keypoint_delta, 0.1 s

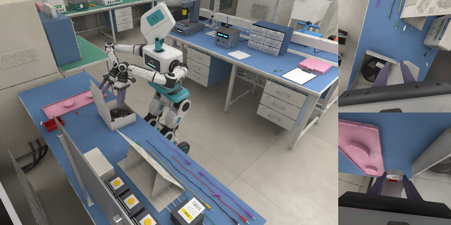R -570 989 1511, -58 63 -51, 66 0 -75, 58. L -333 886 1206, -17 95 -24, -32 -29 -90, 38. Base. Camera 1909, 0 62 78, 100 0 0

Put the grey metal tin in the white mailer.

R543499470509500487499500504 L483484491495498498523501494 B500500500
